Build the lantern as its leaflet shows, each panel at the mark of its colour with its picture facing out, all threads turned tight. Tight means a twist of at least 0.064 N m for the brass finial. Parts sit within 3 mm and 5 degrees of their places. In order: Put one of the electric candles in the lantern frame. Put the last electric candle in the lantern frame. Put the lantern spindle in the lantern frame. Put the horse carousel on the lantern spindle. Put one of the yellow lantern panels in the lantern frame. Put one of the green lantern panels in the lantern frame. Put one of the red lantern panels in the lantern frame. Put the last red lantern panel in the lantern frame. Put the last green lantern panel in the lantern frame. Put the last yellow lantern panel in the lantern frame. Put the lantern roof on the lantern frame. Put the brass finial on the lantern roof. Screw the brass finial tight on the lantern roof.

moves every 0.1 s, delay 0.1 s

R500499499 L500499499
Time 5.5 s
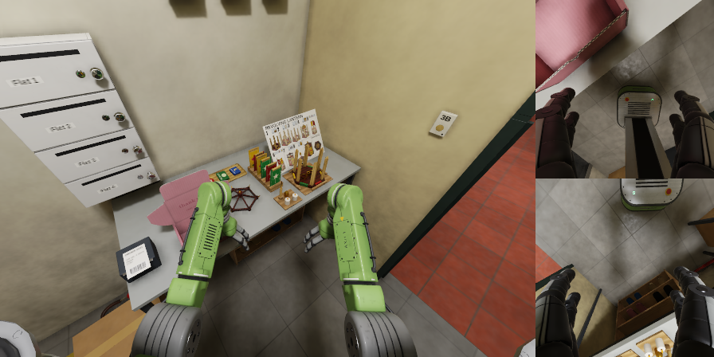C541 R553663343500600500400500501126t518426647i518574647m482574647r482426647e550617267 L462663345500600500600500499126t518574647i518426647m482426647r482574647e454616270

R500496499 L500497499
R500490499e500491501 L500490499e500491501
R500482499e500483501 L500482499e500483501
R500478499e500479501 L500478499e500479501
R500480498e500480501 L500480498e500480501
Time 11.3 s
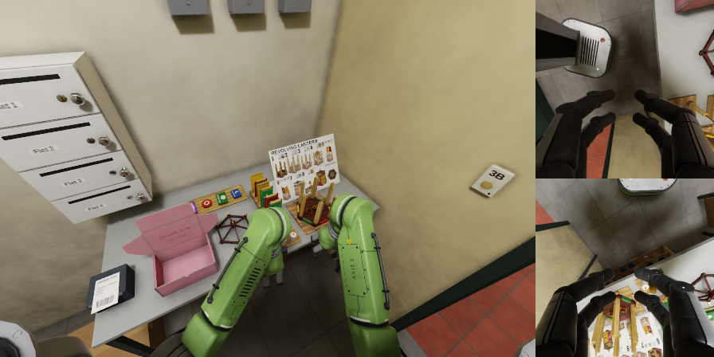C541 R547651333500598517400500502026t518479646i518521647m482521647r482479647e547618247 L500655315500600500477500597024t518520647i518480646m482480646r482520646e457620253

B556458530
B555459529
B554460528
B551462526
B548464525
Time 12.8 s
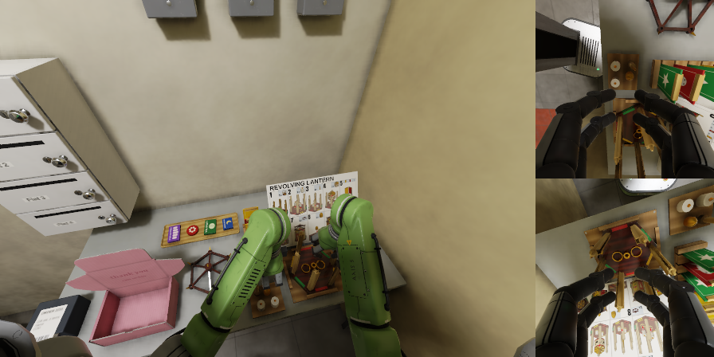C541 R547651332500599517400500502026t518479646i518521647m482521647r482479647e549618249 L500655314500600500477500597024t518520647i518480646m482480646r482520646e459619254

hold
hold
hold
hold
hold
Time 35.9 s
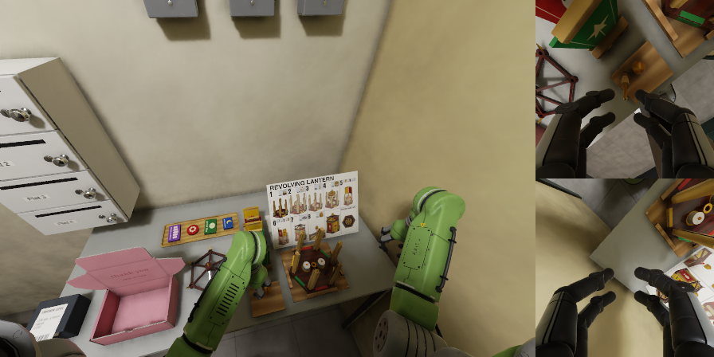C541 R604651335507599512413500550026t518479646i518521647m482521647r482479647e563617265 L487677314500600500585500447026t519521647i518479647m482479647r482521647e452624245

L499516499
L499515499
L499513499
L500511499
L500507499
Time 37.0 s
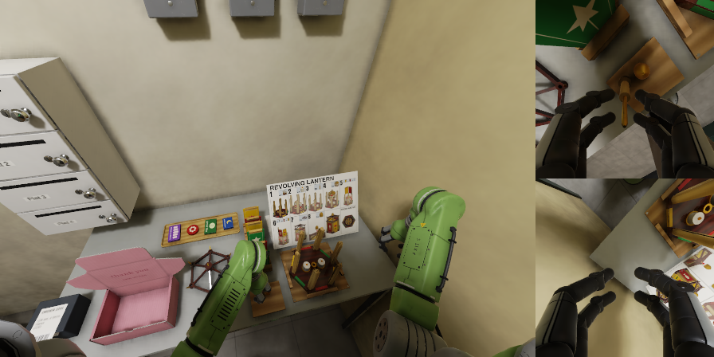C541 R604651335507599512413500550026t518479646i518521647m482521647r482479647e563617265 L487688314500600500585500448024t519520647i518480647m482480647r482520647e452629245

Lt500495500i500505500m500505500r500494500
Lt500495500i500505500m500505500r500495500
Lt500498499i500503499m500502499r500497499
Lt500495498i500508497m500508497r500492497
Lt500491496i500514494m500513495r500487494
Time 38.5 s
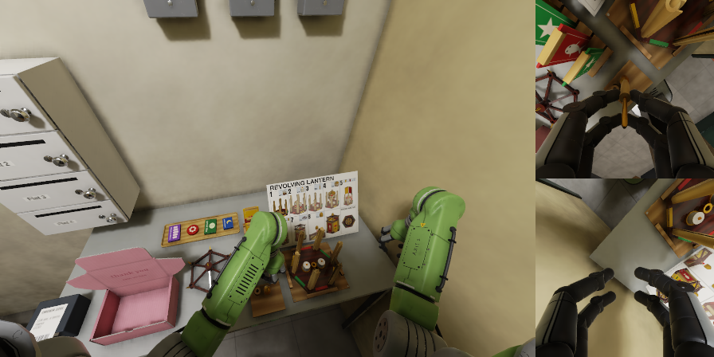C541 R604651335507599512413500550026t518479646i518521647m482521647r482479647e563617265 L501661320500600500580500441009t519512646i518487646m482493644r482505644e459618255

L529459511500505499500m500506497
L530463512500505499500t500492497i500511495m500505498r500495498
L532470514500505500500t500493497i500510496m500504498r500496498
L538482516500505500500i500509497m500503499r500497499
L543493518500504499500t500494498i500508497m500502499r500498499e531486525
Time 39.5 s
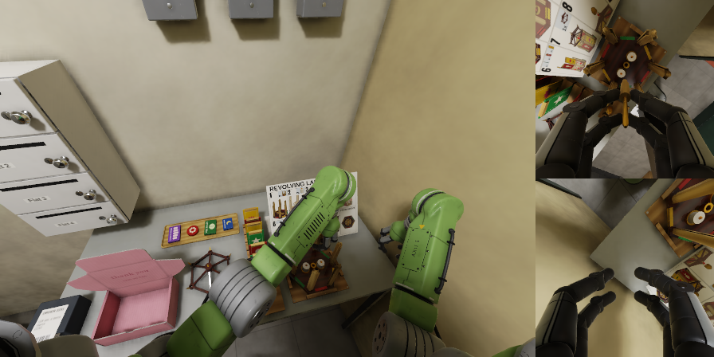C541 R604653335507599512413500550026t518479646i518521647m482521647r482479647e562618264 L540644336499600499569500428010t519513647i518487647m482493644r482506644e487600281

L502532501r500498499
L498543499t500493497i500509496m500503499r500496499
L498549499i500511496m500505498r500495498
L498549499t500492497
L498543499
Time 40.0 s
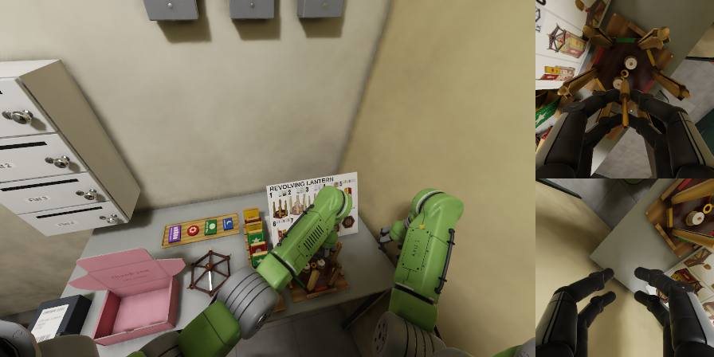C541 R604653335507599512413500550026t518479646i518521647m482521647r482479647e563618264 L542665338499600499569500427010t519512646i518487646m482493644r482506644e490609283

L499532499t500493497
L498521499
L498510498
L498504498
L498500499501500499500
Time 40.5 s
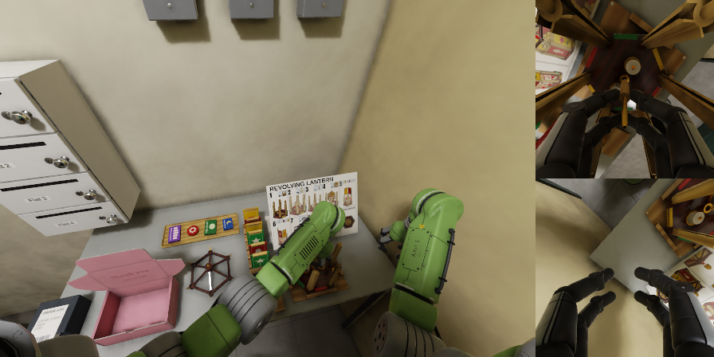C541 R604653335507599512413500550026t518479646i518521647m482521647r482479647e563618264 L542677337500600500569500427010t519512646i518487646m482493644r482505644e488616282

hold
hold
L499503499
L500507499
L500507499501500500500
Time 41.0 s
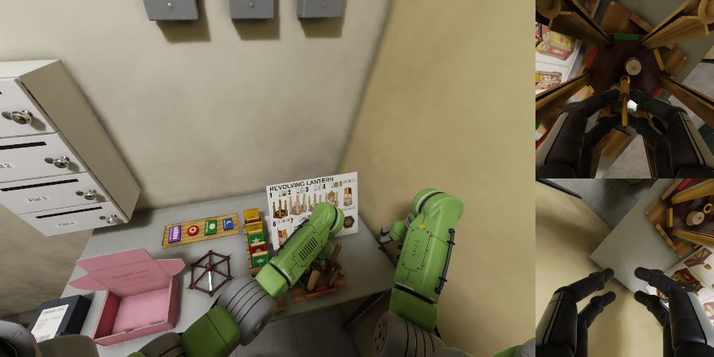C541 R604653335507599512413500550026t518479646i518521647m482521647r482479647e563618264 L542678338500600500569500427010t519512646i518487646m482493644r482505644e488617281

L499506498
L499506499
L499506499
L499506499
L499507499
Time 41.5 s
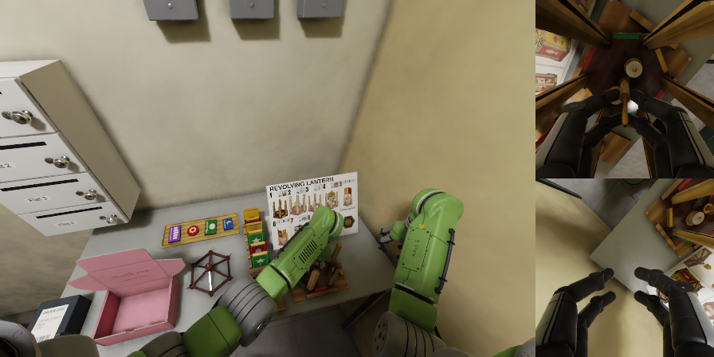C541 R604653335507599512413500550026t518479646i518521647m482521647r482479647e563618264 L542683338500600501569500427010t519512646i518487646m482493644r482505644e488618281

L499507499
L498507499
L498504499
hold
hold
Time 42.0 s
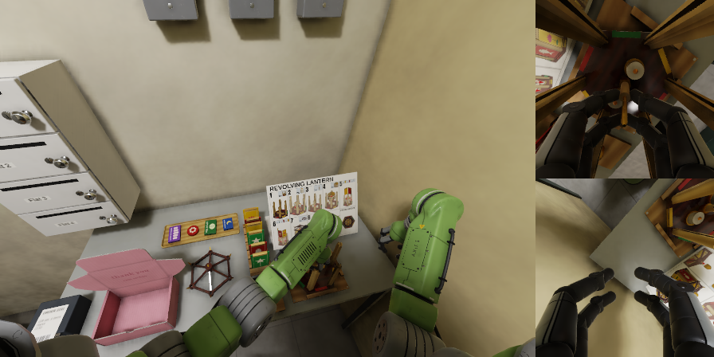C541 R604653335507599512413500550026t518479646i518521647m482521647r482479647e563618264 L542686338500600501569500427009t519512646i518487646m482493644r482505644e488620281

Lt500497499i500505498m500502499r500498499
L499499499t500501500i500501500m500501500r500499500
Li500499500m500499500r500501500
L499497499t500501500i500498500m500498500r500502500
L499490499t500502500i500498500m500497500r500503500
L499481499t500503500i500497500m500497500r500503500
L499470499t500506500i500494500m500492501r500510501
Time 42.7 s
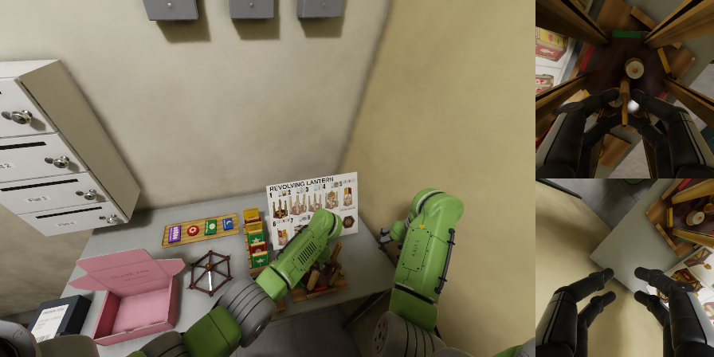C541 R604653335507599512413500550026t518479646i518521647m482521647r482479647e563618264 L542684337500600501569500427014t519515647i518485647m482491644r482508644e488619281

L499460499i500495500m500491502r500511502
L499453499m500492502
L498450500r500506501
L492450503501495499500m500497501
L484453507503490497500
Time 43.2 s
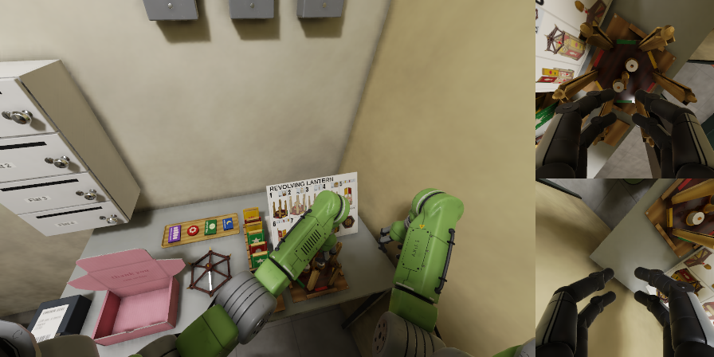C541 R604653335507599512413500550026t518479646i518521647m482521647r482479647e563618265 L542662338501600502569500427025t519520647i518479647m482481646r482519646e488611282

L475457512506485495500
L469461516508481494500
L467464517509479494500
L467464517510479495500
L466465517510479496500
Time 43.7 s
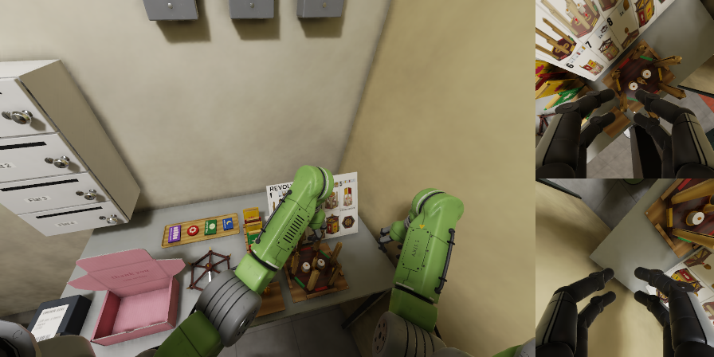C541 R604653335507599512413500550026t518479646i518521647m482521647r482479647e563618264 L529639345509598516587500450025t519520647i518479647m482479647r482521646e480608280

L465467518511479496500
L463470517512479497500
L460472516512478498500
L459474516511478499500
L458475517512479501500
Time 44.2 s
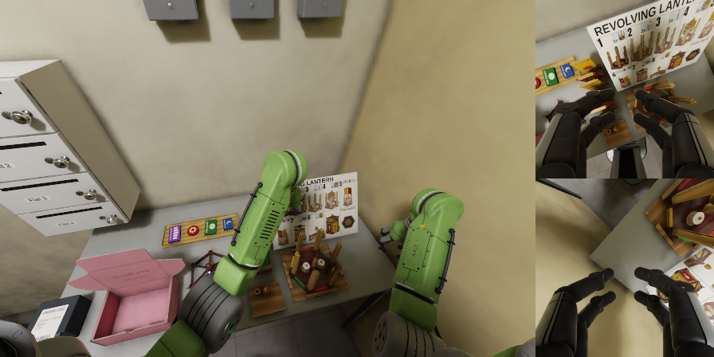C541 R604653335507599512413500550026t518479646i518521647m482521647r482479647e563618265 L510622356505592539599499488025t519521647i518479647m482479647r482521646e473608277

L458475517512479502500
L459476516512479502500
L462478515511481503500
L467481513509483503500
L475485510507487502500
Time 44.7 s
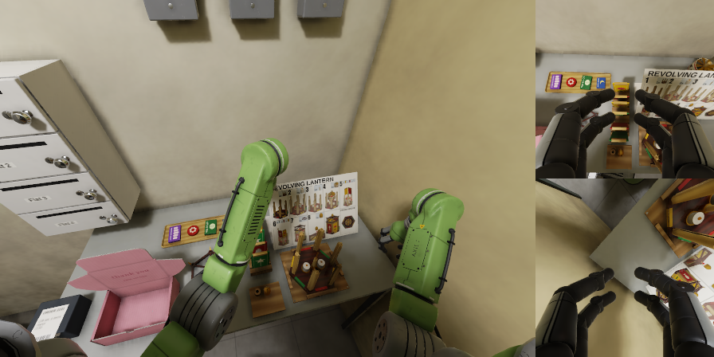C541 R604653335507599512413500550026t518479646i518521647m482521647r482479647e563618265 L488609365485582556597500526025t519521647i518479647m482479647r482521646e470608278

L483490505505492502500
L491494502503496502500
hold
hold
hold
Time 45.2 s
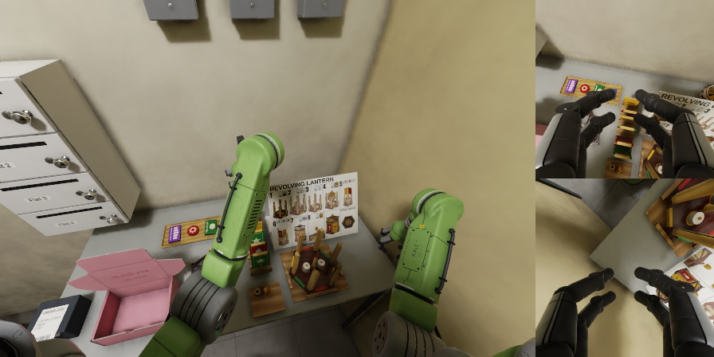C541 R604653335507599512413500550026t518479646i518521647m482521647r482479647e563618264 L480604369475576559592500539025t519521647i518479647m482479647r482521646e470607280

hold
R497493505t500498500i500502500m500502500r500498500
R494486512
R490477521
R487470528
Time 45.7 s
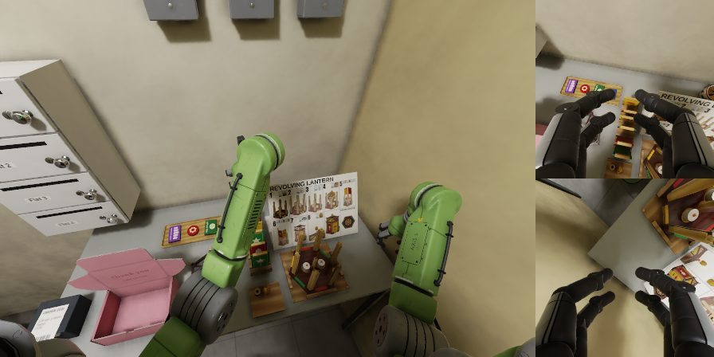C541 R602649339507599512413500550029t518477646i518522647m482522647r482478647e564616267 L480604369474576559592500539025t519521647i518479647m482479647r482521646e470607280

R486465533501500499500
R486464534
R486465532
R487468529501500500500
R490476521
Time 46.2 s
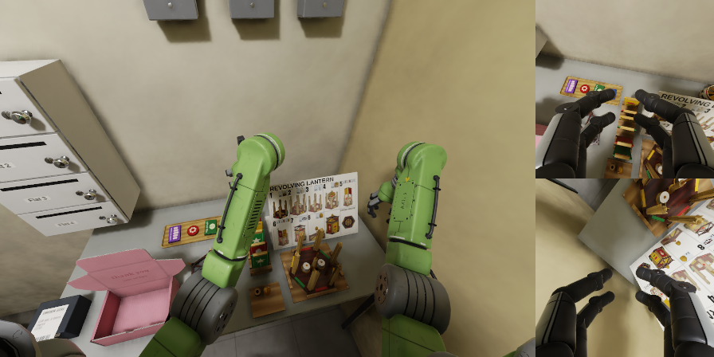C541 R596631357508599512413501550030t518477646i518523647m482523647r482477647e566603282 L480604369475576559592500539025t519521647i518479647m482479647r482521646e470607280

R493484513
R496492505
R498497500
R499499498501500500500
hold
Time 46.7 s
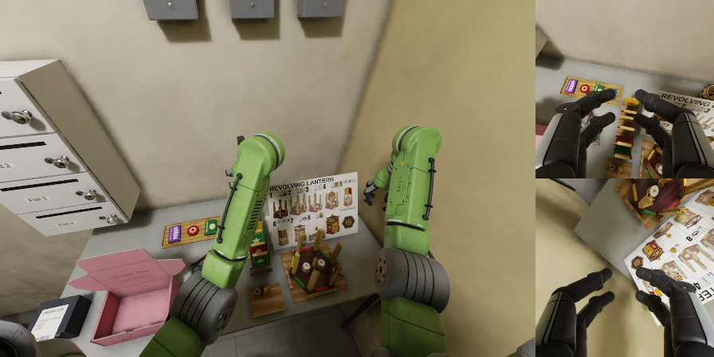C541 R593625362508599513413500550030t518477646i518523647m482523647r482477647e566597288 L480604369475576559592500539025t519521647i518479647m482479647r482521646e470607279

hold
B505495505
B514487514
B524479525
B532472533
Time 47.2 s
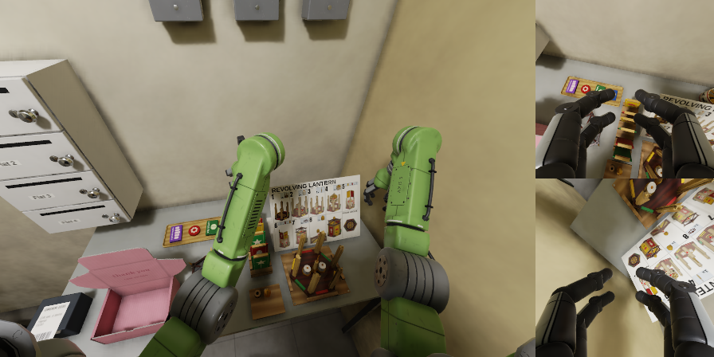C541 R594624363508599514414500550030t518477646i518523647m482523647r482477647e567597289 L481603370475576560592499539025t519521647i518479647m482479647r482521646e471607281

B539466539
B544462544
B547459547
B547460547
B544462545
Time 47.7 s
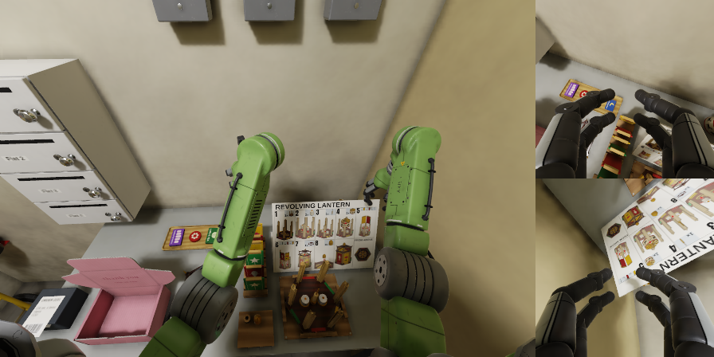C541 R593625363508599513413500550030t518477646i518523647m482523647r482477647e564597285 L480604369474576559592500539025t519521647i518479647m482479647r482521646e467607278

B539466541
B533471534
B526478526
B516486517
B506494507
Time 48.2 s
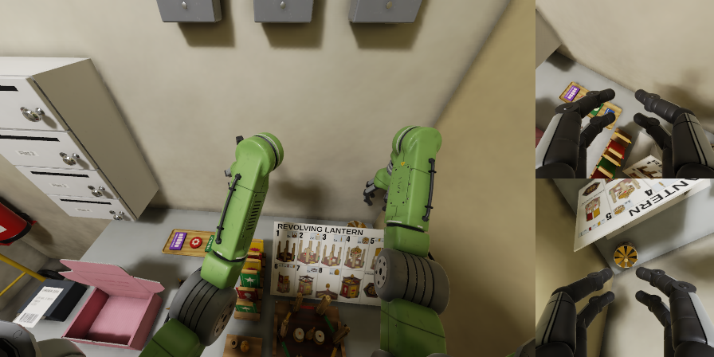C542 R592625361508599513413500550030t518477646i518523647m482523647r482477647e564597285 L479604368474576559592500539025t519521647i518479647m482479647r482521646e468607277

hold
hold
hold
hold
hold
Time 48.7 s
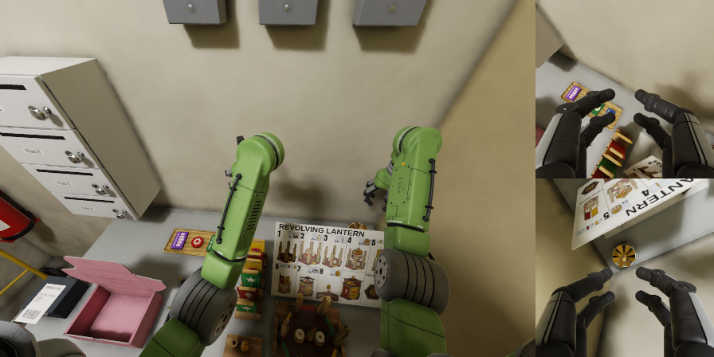C541 R593624363508599514413500550030t518477646i518523647m482523647r482477647e566597289 L480604369475576560592500539025t519521647i518479647m482479647r482521646e470607281

hold
hold
hold
hold
R501502503
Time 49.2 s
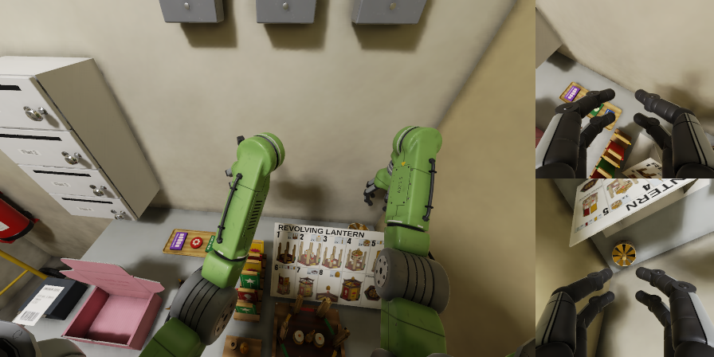C541 R593625362508599514413500550030t518477646i518523647m482523647r482477647e565597288 L480604368474576559592500539025t519521647i518479647m482479647r482521646e469607279

R507507511e505499512
R513513521e508498516
R517519527
R518527528
R516534524
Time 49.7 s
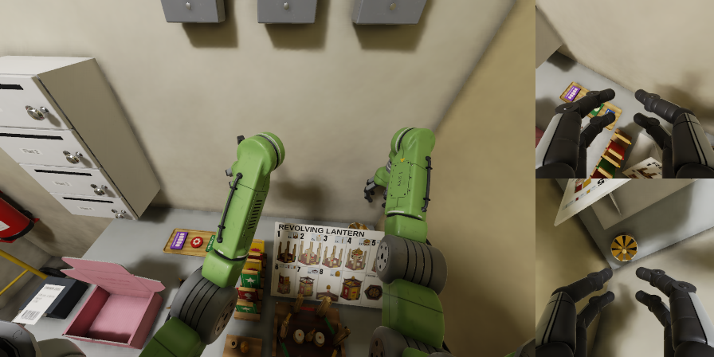C541 R600632373507599513413500550030t518477646i518523647m482523647r482477647e569597295 L480604369475576559592500539025t519521647i518479647m482479647r482521646e470607280

R510540514
R504544506
R501547501
R499548499
R499545499
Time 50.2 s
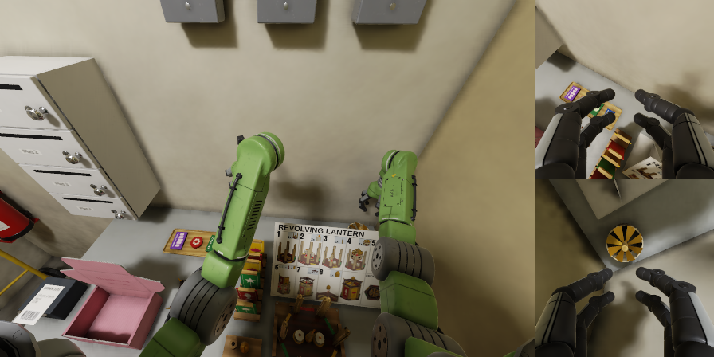C541 R604656379507599513413500550030t518477646i518523647m482523647r482477647e572606300 L480604368475576559592500539025t519521647i518479647m482479647r482521646e470607279

R499539499 L499500500
R499529499
R498519498
R498508498
hold
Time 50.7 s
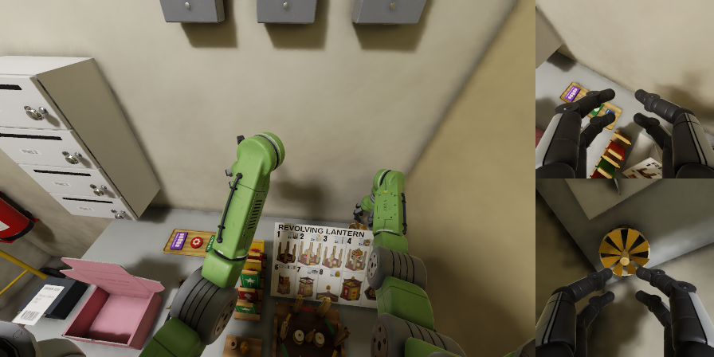C541 R604673379507599513414500550030t518477646i518523647m482523647r482477647e571614298 L480604369475576559592500539025t519521647i518479647m482479647r482521646e469607279

hold
hold
R500506499
R500514500
R499518499
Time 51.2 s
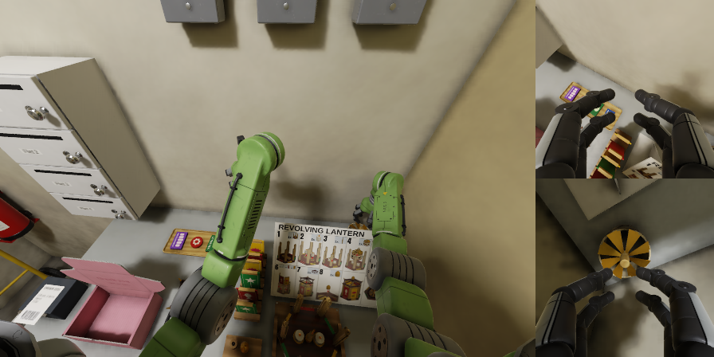C541 R604675379508599514413500550030t518477646i518523647m482523647r482477647e571615298 L480604369475576559592500539025t519521647i518479647m482479647r482521646e470607280

R498518499
R498516498
R498512498
R499506499
hold
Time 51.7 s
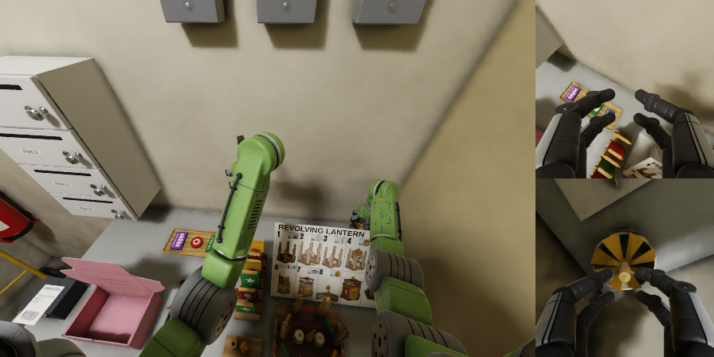C541 R604684379508599513413500550030t518477646i518523647m482523647r482477647e571617298 L480604369475576559592500539025t519521647i518479647m482479647r482521646e470607279

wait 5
R499498499
hold
hold
hold
Rt500505500i500494500m500494500r500506500
Rt500511500i500489500m500489500r500511500
Rt500503499i500494498m500494498r500506498
Rt500501500i500498500m500498500r500502500
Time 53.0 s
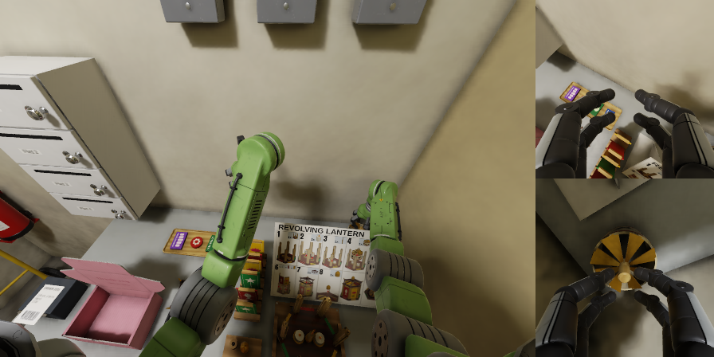C541 R604684379508599514413500550020t518482647i518518647m482518647r482482647e571617298 L480604369475576559592500539025t519521647i518479647m482479647r482521646e470607279

Rt500504500i500497500m500497500r500503500
Rt500505499i500494499m500494499r500506499
Rt500510497i500486495m500486495r500514495
Rt500513494i500480491m500482491r500518491
R499494498m500486493r500514493
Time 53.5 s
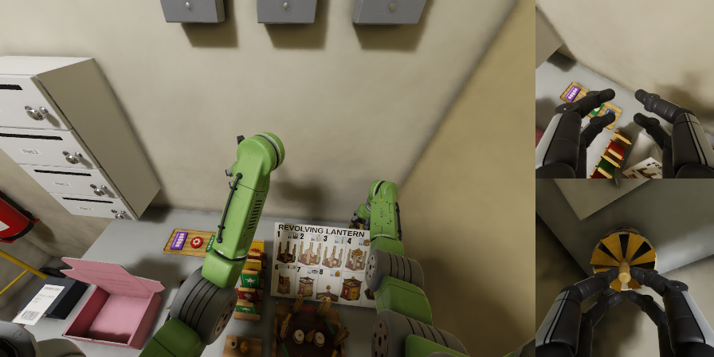C541 R604684379508599514413500550012t518486646i518514646m482509645r482491645e571617298 L480604369475576559592500539025t519521647i518479647m482479647r482521646e470607279

R499486498t500513495i500481492m500488495r500512495
R499474499
R498463498t500513495
R498454498i500482492m500489495r500511495
R498449499t500511495i500484493m500491496r500509496
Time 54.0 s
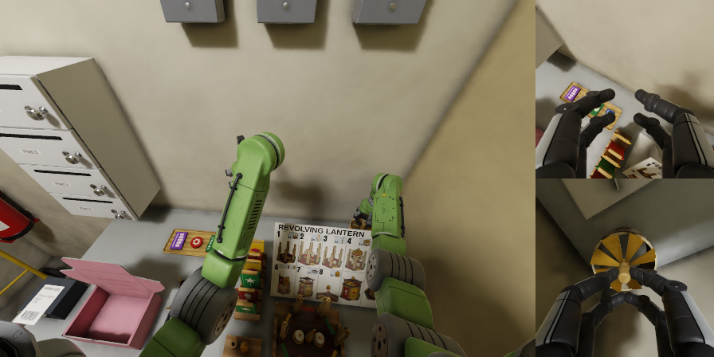C541 R604674379508599514413500550010t518487646i518513646m482506644r482494644e571615297 L480604369475576559592500539025t519521647i518479647m482479647r482521646e470607279

R499447499t500510496i500485494m500493497r500507497
R499446499t500509496i500486494m500494497r500506497
R498447498t500508497i500487495m500495498r500505498
R497447498i500488495
R494446496m500495498r500505498
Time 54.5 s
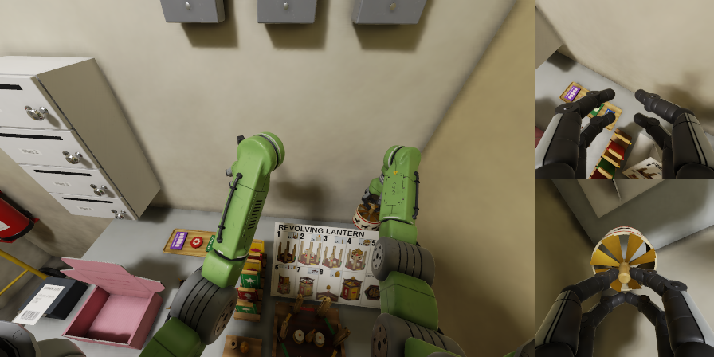C541 R604646379508599514414500550011t518486646i518513646m482506644r482494644e572604300 L480604369475576559592500539025t519521647i518479647m482479647r482521646e470607279

R491447494t500508497
R488450492i500489496m500496498r500504498
R486454491
R488463491t500507497
R491474494e496477499 Le500501502
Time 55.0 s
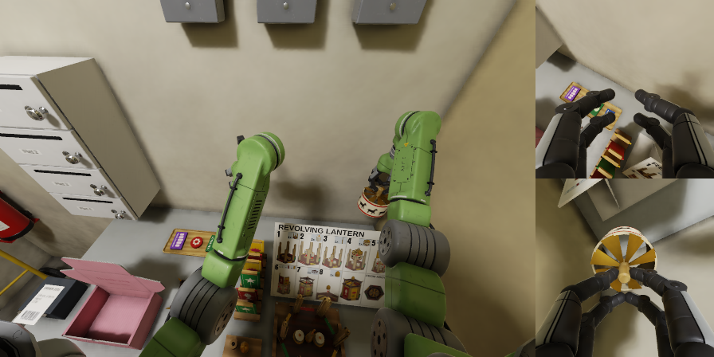C541 R599619376508599515413500550011t518486646i518513646m482506644r482494644e570590300 L480604369475576559592500539025t519521647i518479647m482479647r482521646e470607279

R495485496
R498493498
hold
hold
R498499498
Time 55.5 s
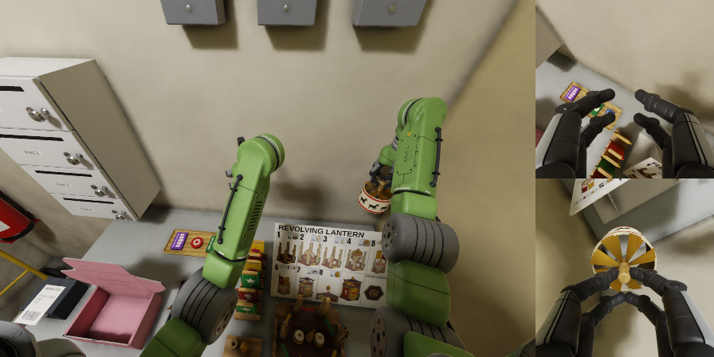C541 R597613375508599514413500550011t518486646i518513646m482506644r482494644e569584300 L480605369475576559592500539025t519521647i518479647m482479647r482521646e470608280

hold
hold
hold
hold
B495505494
B487513485
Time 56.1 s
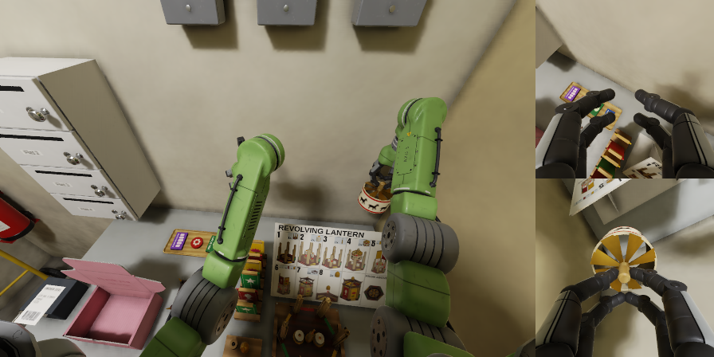C541 R597613374508599514413500550011t518486646i518513646m482506644r482494644e569584300 L480605369475576559592500539025t519521647i518479647m482479647r482521646e470608280

B477522475
B469531467
B463538459
B459542454
B458544452
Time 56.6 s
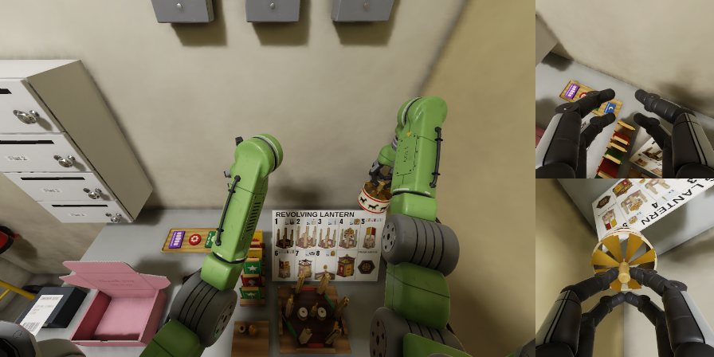C541 R596612374508599514413500550011t518486646i518513646m482506644r482494644e569584302 L479604368475576560592500539025t519521647i518479647m482479647r482521646e469608280

Rt500508497i500488495m500495498r500505498 B458544451
R501502504 B460542453
B464537459
B469531466
B477523474
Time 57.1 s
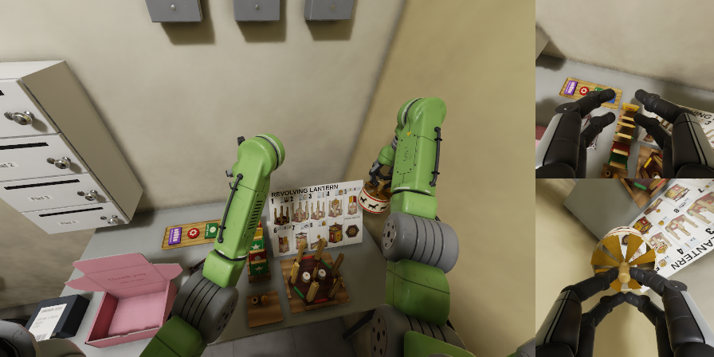C541 R597613375508599514413500550011t518486646i518513646m482506644r482494644e571584303 L480605369475576559592500539025t519521647i518479647m482479647r482521646e471608282

B485515483
hold
hold
hold
hold
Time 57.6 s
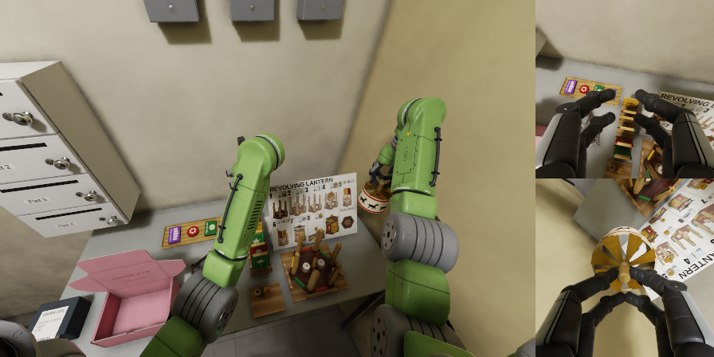C541 R597613375508599514413500550011t518486646i518513646m482506644r482494644e570584301 L480605369475576559592500539025t519521647i518479647m482479647r482521646e470608281

hold
hold
hold
hold
hold
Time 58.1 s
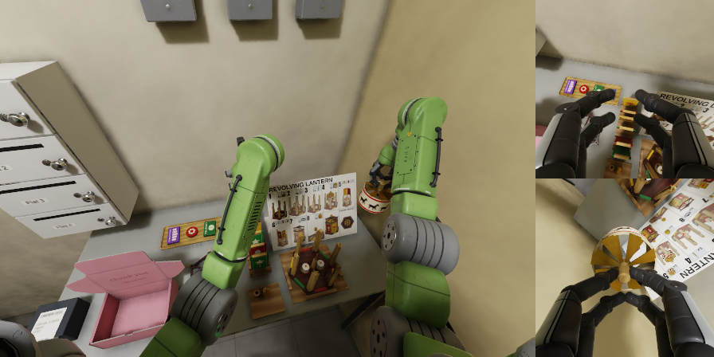C541 R597612374508599514413500550011t518486646i518513646m482506644r482494644e570584300 L480604368475576560592500539025t519521647i518479647m482479647r482521646e470608280

hold
R494503496 L500506503498496499500t500499500i500501500m500501500
R485506490e491504489 L499512503496491498500r500499500e502499505
R474510483 L499519505494486497500
R466513478 L499525508492481495500
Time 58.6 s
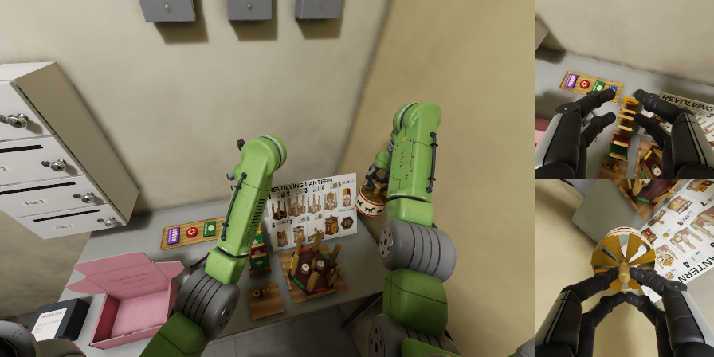C542 R592616372508599514413500550011t518486646i518513646m482506644r482494644e567586296 L480609370471579554588500548024t519520647i518480647m482480647r482521646e470608281

R461518476499501500500 L498531511491477493500
R459520475 L499534513491475491500
R458521475 L499535514492475490500
R458520475 L499535514493475489500
R458520474499501501500e483525479 L499535513494474489500e499498517
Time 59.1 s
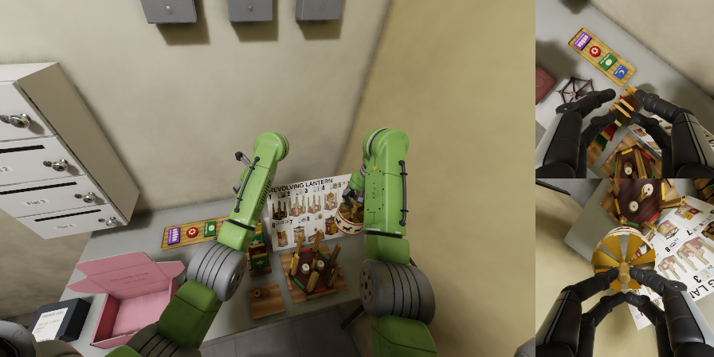C541 R572626359508599514414500551011t518486646i518513646m482506644r482494644e557598283 L480628377466591524558500582024t519520647i518480647m482480647r482520646e474603295

R458520474 L498535512495474488500
R460520475499501500500 L498535512496475487500
R462520476 L498534513497475486500
R471527481 L498536513499475486500
R481531488 L498535513501475486500
